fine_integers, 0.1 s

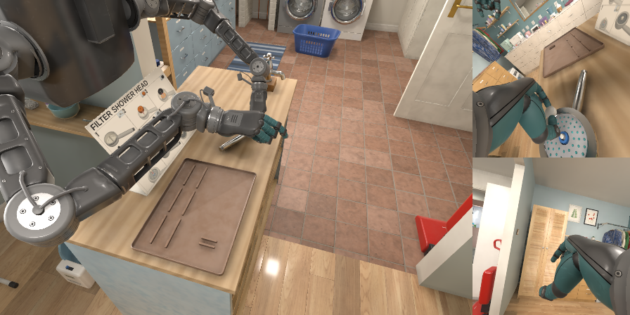R 573 0 326, 61 39 -69, 78 -20 59, 38, tips 15 10 124, 15 83 125, 6 44 74, -10 40 66. L 408 359 67, 1 -2 -100, -34 94 -2, 9, tips 18 -30 106, 18 -64 108, 6 -44 65, -10 -42 57. Base. Camera 696 -547 784, -27 67 -69, 93 38 0
57268,-13,32596,20176,18804,11625,3800,1500,1027,12443,1534,8295,12501,638,4359,7407,-1018,4024,6594,40807,35946,6728,-5369,30902,-309,950,1779,-2959,10605,1769,-6387,10813,597,-4430,6494,-979,-4208,5687,0,0,0

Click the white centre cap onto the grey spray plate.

57261,18,32587,20180,18803,11628,3798,1498,1005,12448,1538,8380,12487,639,4412,7361,-1017,4026,6617,40031,38527,6083,-5373,30908,-300,0,1753,-3144,10479,1792,-5922,10640,597,-4380,6527,-976,-4170,5710,1,6,0
